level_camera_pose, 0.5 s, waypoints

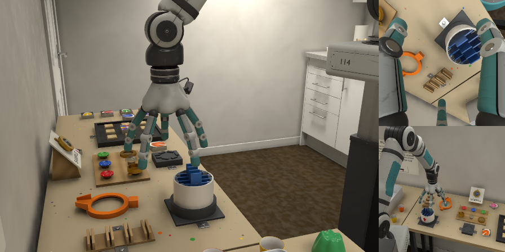R -51 290 729, 0 100 0, 12 0 -99, 158, tips 0 -90 147, 85 -28 147, 52 72 147, -53 72 147, -85 -28 147. Base. Camera 437, 0 31 95, 100 1 0
R487573432500600500512500401158t500500500i500500500m500500500r500500500l500500500 B500500500

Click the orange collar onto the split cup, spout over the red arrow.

R481572432500600500512500401141t500515500i490503500m493491500r507491500l511503500
